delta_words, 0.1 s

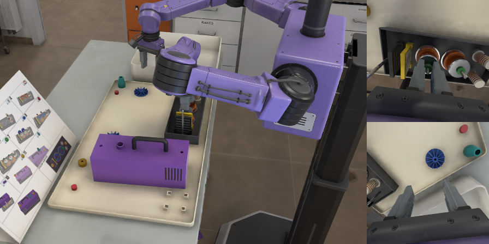R -107 764 1321, 0 100 0, -85 0 52, 59. L 25 788 1106, 0 100 0, 18 0 98, 17. Base. Camera 1742, 1 62 79, 100 -2 0

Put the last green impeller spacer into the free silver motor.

R right 0 tipaway 0 L down 10 tipaway 0 close 5 B500500500
